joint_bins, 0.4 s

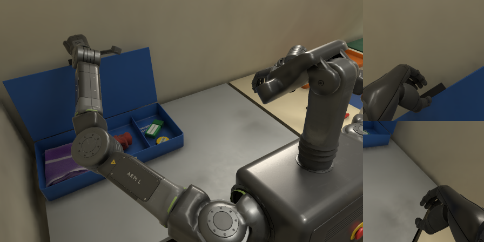R joints 91 74 -71 104 77 -66 21, 535 -368 162, 0 0 -100, 98 18 0, 30, tips 15 24 124, 21 69 125, 4 70 125, -12 70 121, -27 72 109. L joints 105 29 -67 48 48 -36 26, 834 285 385, 68 -1 -73, -73 1 -68, 28, tips 15 -25 125, 21 -68 125, 4 -68 125, -12 -69 121, -28 -71 109. Torso joints 187. Base. Camera -114 387 777, 68 -36 -64, -49 -87 -3

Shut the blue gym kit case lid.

128 128 128 128 128 128 128 80 128 128 128 128 128 128 128 128 128 128 128 128 128 128 128 128 114 129 100 139 140 110 74 128 128 128 128 128 128 128 128 128 128 128 128 128 128 128 128 128 128 128
